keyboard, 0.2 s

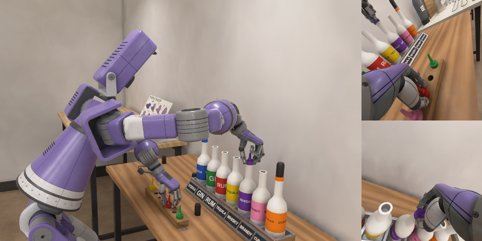R 280 434 1245, 0 100 1, 99 0 15, 21, tips 13 26 124, 24 62 125, 6 63 125, -10 43 56. L -38 660 1316, 0 100 0, -95 0 32, 21, tips 15 -27 124, 25 -63 125, 5 -63 125, -10 -41 58. Base. Camera 703, 0 22 98, 100 -2 0

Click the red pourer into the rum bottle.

R> r4 x15 L> x15 ring 0 -1 -2
